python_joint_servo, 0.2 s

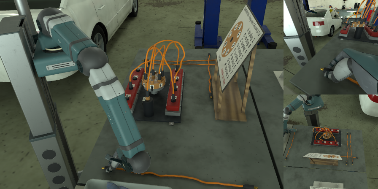R joints 70 94 54 81 -122, 158 -370 872, -62 20 -76, 38 92 -7, 3, tips 14 33 124, 16 57 125, 7 44 63. Torso joints 887. Base. Camera 150 -1087 1660, 19 82 -55, 96 -27 -7
arm.servo_j([1.216, 1.638, 0.946, 1.422, -2.126])
arm.gripper.move(0.003)
arm.move_thumb(0.014, 0.033, 0.124)
arm.move_index(0.016, 0.057, 0.125)
arm.move_middle(0.007, 0.044, 0.063)
torso.move(0.887)
base.move(0.000, 0.000, 0.000)

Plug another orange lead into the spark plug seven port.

arm.servo_j([1.176, 1.477, 1.183, 1.294, -2.098])
arm.gripper.move(0.000)
arm.move_thumb(0.019, 0.065, 0.109)
arm.move_index(0.022, 0.027, 0.109)
